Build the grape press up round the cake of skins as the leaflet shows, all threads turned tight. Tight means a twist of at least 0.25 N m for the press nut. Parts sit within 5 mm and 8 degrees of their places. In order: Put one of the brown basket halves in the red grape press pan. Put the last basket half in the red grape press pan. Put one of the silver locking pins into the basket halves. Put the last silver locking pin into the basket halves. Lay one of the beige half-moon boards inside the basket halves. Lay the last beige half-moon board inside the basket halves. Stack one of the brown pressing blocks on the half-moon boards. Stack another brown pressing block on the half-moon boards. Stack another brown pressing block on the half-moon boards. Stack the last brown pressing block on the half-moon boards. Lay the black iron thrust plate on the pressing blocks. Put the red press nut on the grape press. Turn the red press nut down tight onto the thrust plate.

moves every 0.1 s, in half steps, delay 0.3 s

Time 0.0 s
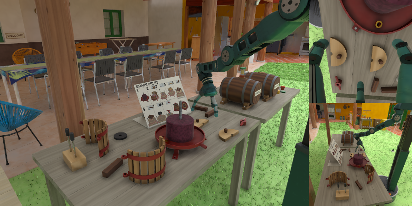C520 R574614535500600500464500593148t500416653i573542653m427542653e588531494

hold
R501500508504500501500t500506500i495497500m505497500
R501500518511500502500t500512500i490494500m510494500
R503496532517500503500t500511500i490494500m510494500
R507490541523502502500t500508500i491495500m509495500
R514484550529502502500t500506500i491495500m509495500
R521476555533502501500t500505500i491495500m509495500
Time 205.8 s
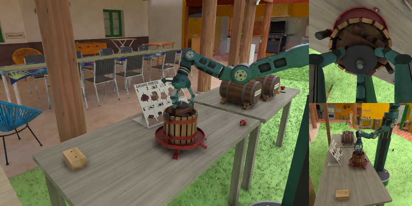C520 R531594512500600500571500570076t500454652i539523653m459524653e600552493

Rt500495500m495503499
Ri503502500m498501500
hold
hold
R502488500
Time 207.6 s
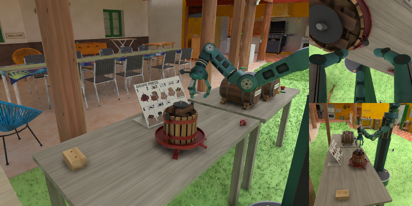C520 R558587526497600501578502563066t500460652i536521653m464521653e615566500

R595530566503516506500t500502500i497498500m503498500
R595530566503516504500t500496502i505503502m495503502
R597530566505516503500
R597528564507514503500t500497501
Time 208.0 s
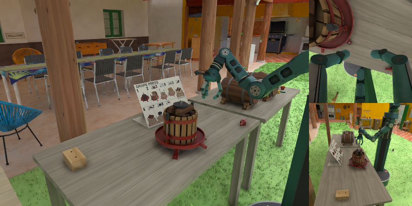C520 R578594540490599503585507553046t500467651i526515650m474515650e631575504

R599530561504514501500
R599530561504514499500
R598532559504512497500
R600532555505510495500
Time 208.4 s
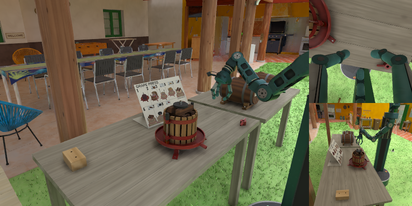C520 R597600553487599507590508543055t500464653i531518652m469518652e644579506

R601540549503508493500
R597548539501506492500
R587560527499502492500
R575566512496498490500
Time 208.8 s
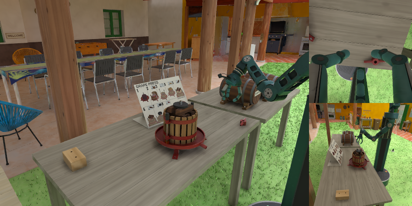C520 R618606565489599511593507536056t500464653i531518652m469518652e654580508

R561572499492496489500
R549572488488492490500
R535572478487490492500
R525568476489490494500
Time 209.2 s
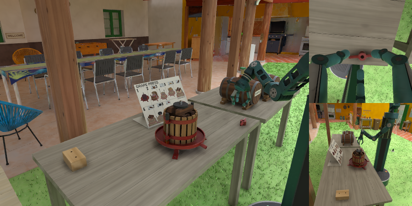C520 R636618571494599510594502534056t500464653i531518652m469518652e662581509

R514560484493494497500
R507546493
R502526500
hold
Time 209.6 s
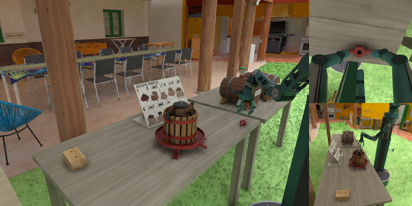C520 R644633568499600501592500540056t500464653i531518652m469518652e664582508

hold
hold
hold
hold
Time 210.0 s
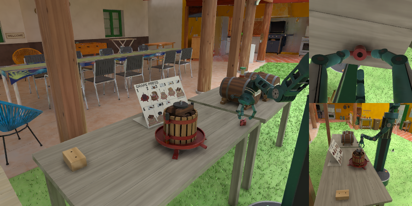C520 R645639567500600500591500541056t500464653i531518652m469518652e665582508

R500512500
R500526498
R500536498
R500536500
R500532500
R500526500t500503500i498499500m502499500
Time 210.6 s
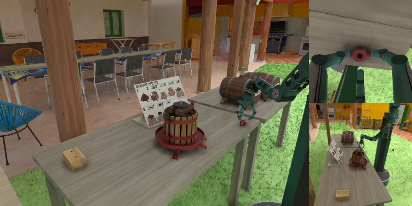C520 R645641567500600500591500540056t500464653i531518652m469518652e665582508

R500518500t500505500i496498500m504498500
Rt500505500i496498500m504498500
R500502500t500505500i496498500m504498500
Rt500505500i496498500m504498500
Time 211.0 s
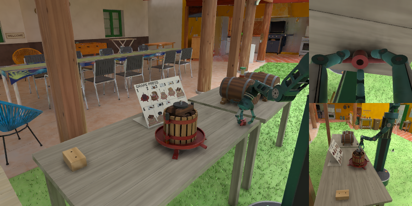C520 R645648567500600500591500540055t500465653i531518652m469518652e665582508

Rt500505500i496498500m504498500
Rt500505500i496498500m504498500
Rt500501500i496498500m504498500
Ri496498500m504498500
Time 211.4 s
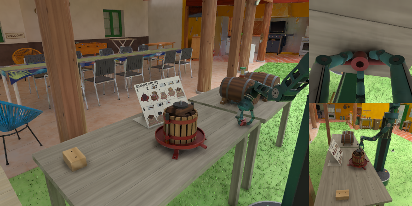C520 R645649567500600500591500540043t500471653i526515652m474515652e665581509

Ri496497500m500500499
Ri495497500
Ri497498500
Rt500513495i486492493m516491494
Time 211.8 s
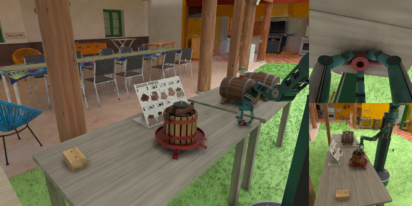C520 R645649567500600500591500540036t500473653i522513653m477513653e665582509

Rt500522490i475486484m527485486
Rt500520491i477487486m524486487
R500496500t500522490i475486484m527484485
R500482500
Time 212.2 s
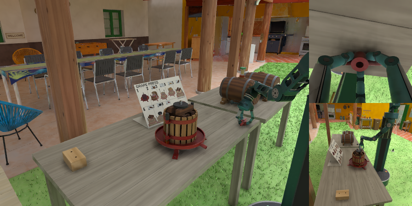C520 R645649567500600500591500540033t500475652i520511653m478513652e665581509

R500460498
R491434495m528484484
R481414493500498500500
R457408497504500501500t500524488i472484482m531482481
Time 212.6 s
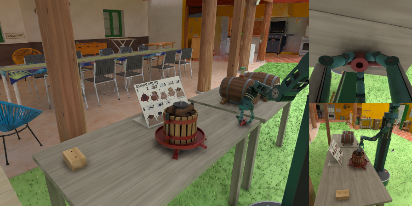C520 R645647567500600500591500540031t500476652i519511652m478513652e665582508

R435414500509502505500t500527485i469483478m534480477
R418424493509502507500t500529484i466481475m537478474
R410432482507500507500
R407442472505496505500i467481475
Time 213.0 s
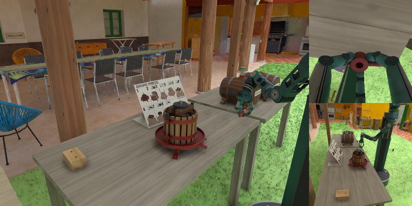C520 R639631566499600503591500540031t500476652i518511652m478513652e663583507

R405448464503494506500i467482476
R404454458501492506500
R404456454499490504500
R403458452496488503500
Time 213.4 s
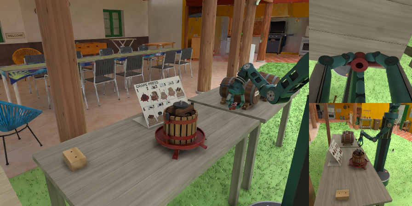C520 R620618562495600507591501542030t500476652i518510651m478513652e656583505

R407458450496488503500
R407458448498488502500
R409458448498486502500
R408456446498486500500i467482476m537478473
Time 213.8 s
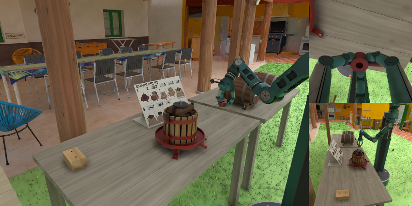C520 R601609553492600506588504548030t500476652i518510651m478513652e647582504

R410458443496486499500
R408458444497484496500
R408458444497482496500
R410456441497482496500i467482476m537478473
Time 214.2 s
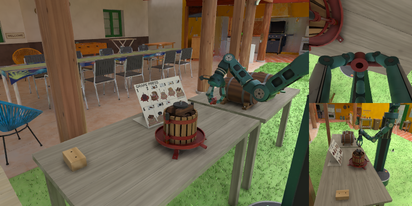C520 R582601542492600504583505556030t500476652i518510651m478513652e636578503

R411456439497482494500i467483476m537478473
R413454439499482492500i467483476m537477473
R414454441499480492500i467483476m537477473
R410454443499482494500i467483476m537477473
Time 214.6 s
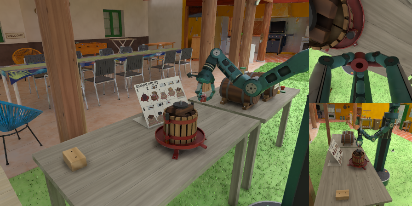C520 R563592530495600501576503565030t500476652i518510651m478513652e622570502

R409456450500486498500i467483476m537477473
R414464457500488500500i467483476m537477473
R425474463500490502500i467483476m537477473
R450496476500494502500i467483476m537477472
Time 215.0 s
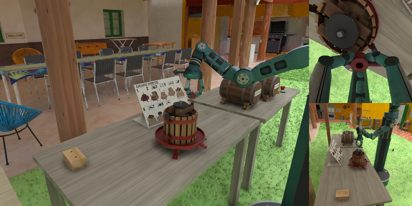C520 R545584518501600500567500575030t500476652i518510651m478513652e607557499

R476516488i467483476m537477472
R493518497i467483477m536477473
Rt499529484i467483477m536477473
Rt499529484i467483476m537477472
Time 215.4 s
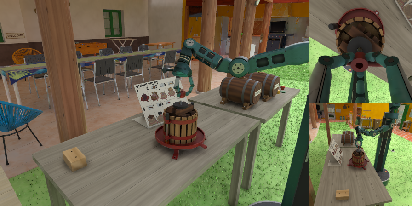C520 R532581511501600500562500578030t500476652i518510651m478513652e597544495

Rt499529484i467483476m537477472
Rt499529484i467483476m536477472
R500502502498496500500t499529484i467484476m536477472
R499506504498492500500t499529484i467484477m537477472
R499508504498494500500t499529484i467484477m537477472
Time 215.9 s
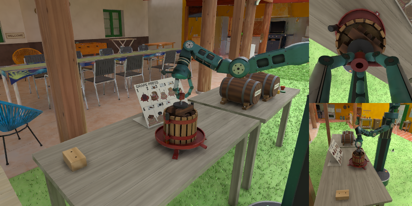C520 R531583511500600500562500578030t500476652i518510651m478513652e597544495

R500508502498496500500t499529484i467484477m537477472
R500510500t499529484i467484477m537477472
R500510500t499529484i467484477m537477472
R502508500t499529484i467484477m537477472
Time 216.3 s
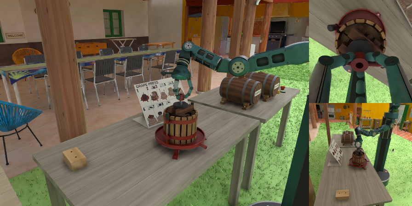C520 R531584512500600499559501580030t500476652i518511651m478513652e597543495

R502504500t499529484i467484477m537476472
Rt499529484i467484477m536477473
Rt499529484i467484478m536477473
Rt499529484i467484477m537477472
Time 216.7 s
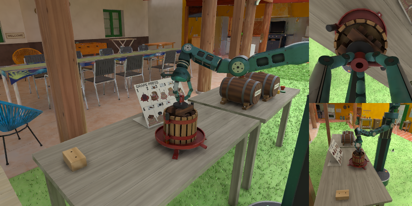C520 R531586512500600498559502581030t500476652i518511651m478513652e597543495

R502500500500502500500t499529484i467484478m537477472
R502500500500506500500t499529484i467484478m536477472
R502500500500514500500t499529484i467484478m536477473
R502500500500522500500t499529484i467484478m536477473
R502500502500528500500t499529484i467484478m536477473
R502500502500534500500t499529484i467484478m536477473
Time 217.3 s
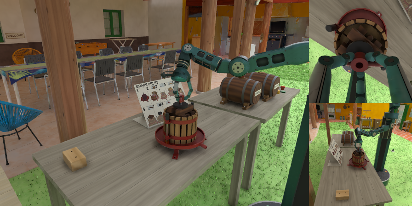C520 R531586512500600498560501580030t500476652i518511651m478513651e597543495

R502500502500536500500t499529484i467485478m536477472
R502500500500538502500t499529484i467485478m536477473
R502500500502536502500t499529484i467485478m536477473
R502500502502532500500t499529484i467485478m536477473
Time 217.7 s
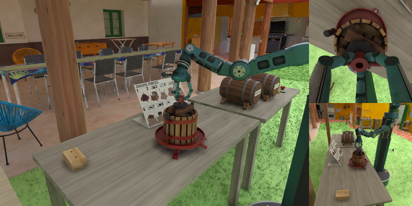C520 R531586512500600498574501568030t500476652i518511651m478513651e599548494

R502500502500526500500t499529484i467485478m536477473
R502500502500520500500t499529484i468485478m536477472
R502500502500514500500t499529484i468485479m536477473
Rt499529484i468485479m536477473
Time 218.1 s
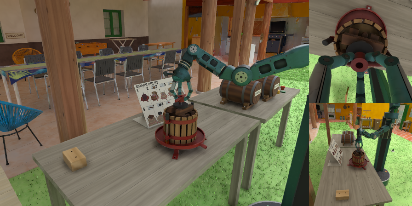C520 R531587512500600498588501547030t500476652i518511651m478513651e601554492

Rt499529484i468485479m536477473
Rt499529484i468485479m536477473
Rt499529484i468485479m536476473
R500498500t499529484i468485479m536476473
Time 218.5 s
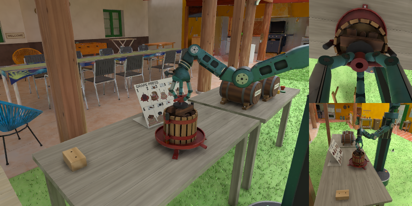C520 R531587512500600498593501538030t500476652i518511651m478513651e601555491

Rt499529484i468485479m536476473
Rt499529484i468485479m536476473
Rt499529484i468485479m536476473
Rt499529484i468485479m536476472
Rt499529484i468486479m536476472
Rt499529484i468486479m536476472
Rt499529484i468486479m536476472
R500500500t499525487i472487483m532479478
Rt500511495i487494494m515490493
Rt500499500i500500501m500500501
Rt500499500i501500500m499500500
Rt500499500i501501500m499501500
Rt500499499i501501499m499501499
Rt500496499i504502499m497502499
Rt500489500i511507500m491505500
Rt500485501i515509501m487508501
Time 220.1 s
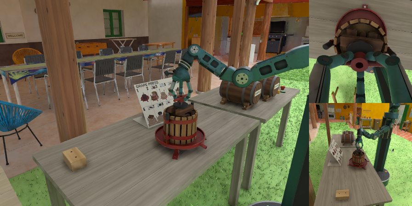C520 R531586512500600498593501538036t500473652i520512652m476514652e601555491

Ri513507501m490506501
hold
hold
hold
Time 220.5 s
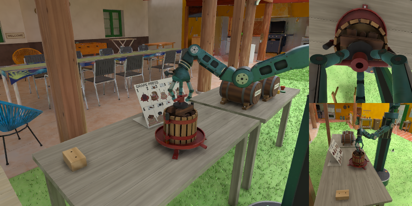C520 R531587512499600498593501538061t500460652i532519652m466520652e601555491

hold
R502500500502500500500t500498500i502501500m498501500
R502500500504500499500
Rt500498500i502501500
hold
R500500500
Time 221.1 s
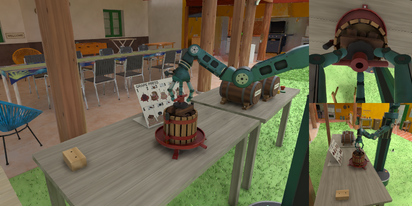C520 R531587512499600499593501538070t500457652i537522653m462522653e601555491

hold
Rt500497500i502501500m498501500
hold
R502500502i502501500m498501500
R503500508t500497500i503502500m497502500
R504500514
R503500522t500496500i505503500m496503500
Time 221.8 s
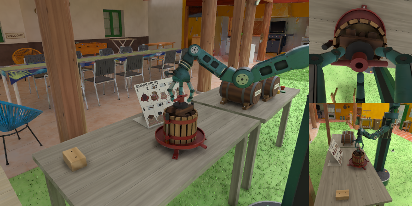C520 R531587512500600500593500538077t500453652i540523653m460523653e601556491

R504500528t500498500i502501500m498501500
R507500533t500495500i505503500m495503500
R512500539t500497500i502501500m498501500
R521500543t500495500i505503500m495503500
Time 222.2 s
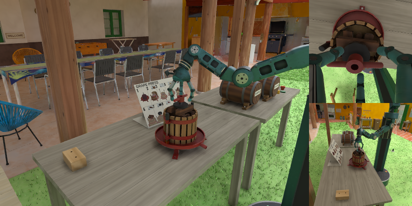C520 R532587515500600500593500538085t500449652i544525653m456525653e601555492

R533498543t500498500i502501500m498501500
R549500541t500495500i505503500m495503500
R564500530t500498500i502501500m498501500
R577500510t500494500i505503500m495503500
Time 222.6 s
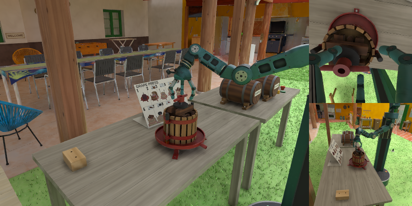C520 R535587523500600500593500538094t500444652i548528653m452528653e603553496

R581500489t500498500i502501500m498501500
R573502460t500494500i505503500m495503500
R559502436t500499500i502501500m498501500
R530502420t500494500i505503500m494503500
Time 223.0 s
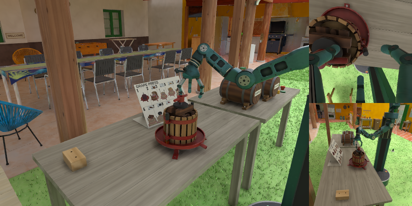C520 R548587528499600500593501538104t500439652i552530653m448530653e610560500

R499502417t500498500i501501500m498501500
R466502426t500492500i506503500m495503500
R443502444t500496500i502501500m499501500
R427500475t500491499i506503499m495503499
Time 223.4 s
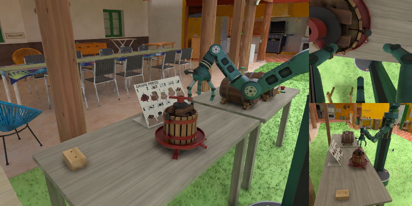C520 R558587516499600500593501537114t500434653i556532653m444533653e616571494

R422500504t500496499i502501499m498501499
R431500537t500491499i506503500m494503500
R445500561t500496499i501501500m499501500
R472500581t500492499i504502500m496502500
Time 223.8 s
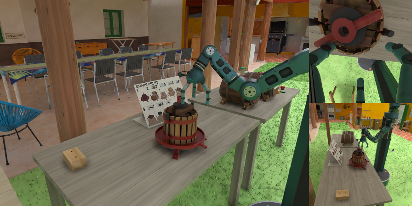C520 R546587507500600500593500538124t500428652i560535653m440535653e610570488

R499500585t500493499
R533502580
R557500564
R577500536t500502501
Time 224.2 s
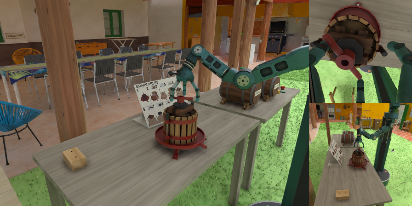C520 R537588519501600499592500538136t500420651i564537652m436537653e604558493

R584502507t500503501
R581502473t500505502
R567502449t500505502
R541502427t500506501
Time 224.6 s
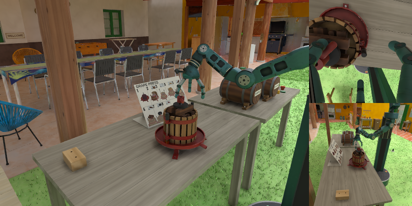C520 R549588530499600500593501538140t500416651i566538652m435538652e610560500

R513502415t500505501
R479502416t500504500
R451502431
R428500455
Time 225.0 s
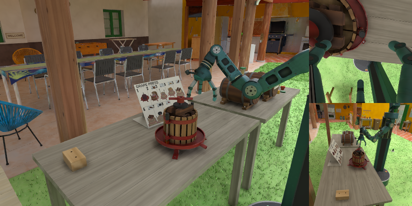C520 R561588519499600500593501537136t500423653i566538652m435538652e618571496

R418500483t500498500
R419500515
R428502544t500497500
R452500568
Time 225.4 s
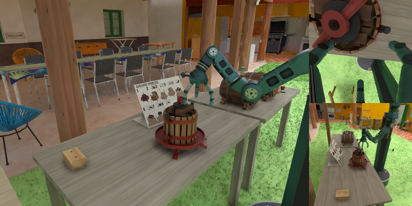C520 R550588507500600500593500538133t500427653i566538652m435538652e613572488

R479500582t500498499
R511500585
R538500577
R565500554
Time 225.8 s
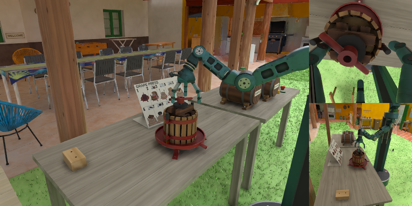C520 R538589516501600500592499538135t500424653i566538652m435538652e605561492

R579500526
R584502491
R577502463
R557502438t500502501
